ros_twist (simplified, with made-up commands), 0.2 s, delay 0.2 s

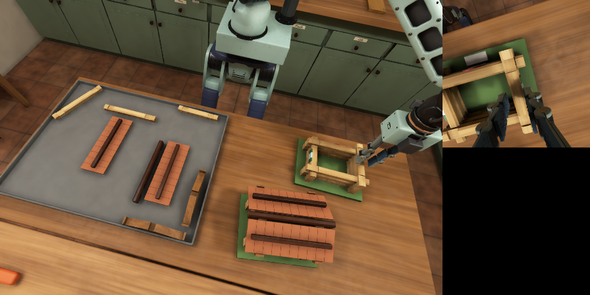R 442 453 115, 0 0 -100, 3 100 0, 26. Base. Camera 840 53 671, -49 -5 -87, -23 97 8

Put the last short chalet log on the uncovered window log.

twist: {linear: {x: -0.036, y: -0.254, z: 0.059}, angular: {x: 0.01, y: -0.02, z: -0.56}}
gripper: {position: 0.026}
cmd_vel: {linear: {x: 0.000, y: 0.000}, angular: {z: 0.00}}
